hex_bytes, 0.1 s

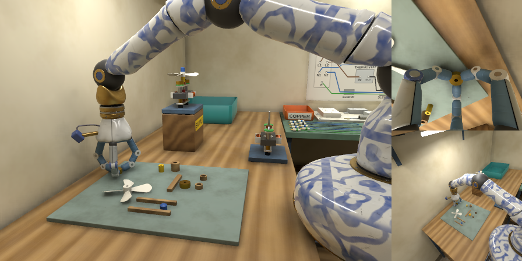R -209 280 697, 0 100 0, -16 -1 99, 20, tips 0 -19 132, 15 8 132, -15 9 131. Base. Camera 290, 0 24 97, 100 1 0

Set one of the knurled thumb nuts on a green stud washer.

800800800800800800F72800800800800800800800800800800800800
